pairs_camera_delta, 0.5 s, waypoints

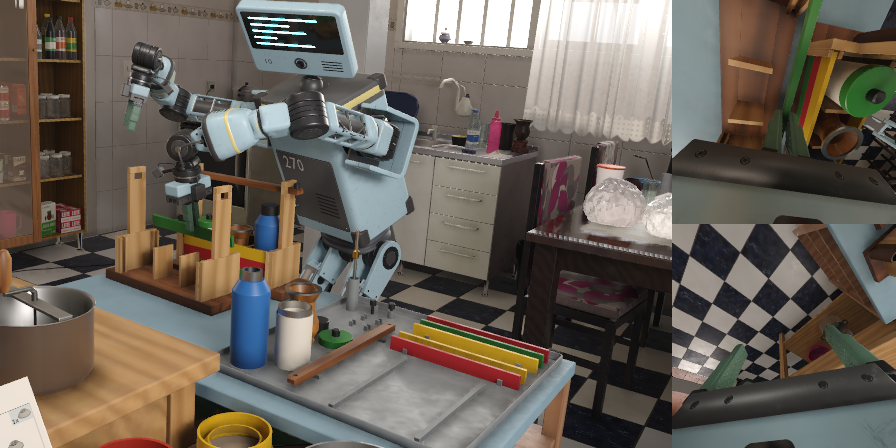R -616 -297 2162, -29 95 13, 38 24 -90, 110. L -362 4 1829, 3 94 34, 58 -29 76, 7. Base. Camera 1397, 7 -97 -23

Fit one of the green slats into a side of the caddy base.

R: position x=+0 y=+0 z=+0 | L: position x=-2 y=+16 z=+2 grip=-6 | base forward=+0 left=+0 turn_left=+0.0
